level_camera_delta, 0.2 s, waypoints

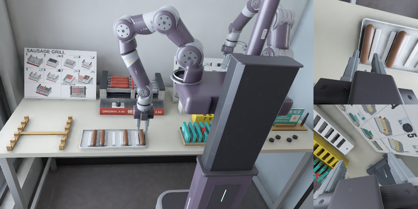R 487 510 1348, 0 100 0, 39 0 92, 94. L 1 720 906, 0 100 0, -99 1 -14, 30. Base. Camera 1610, 6 53 84, 99 -10 0

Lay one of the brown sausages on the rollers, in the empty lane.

R499500499 L501528493499499501500 B500500500
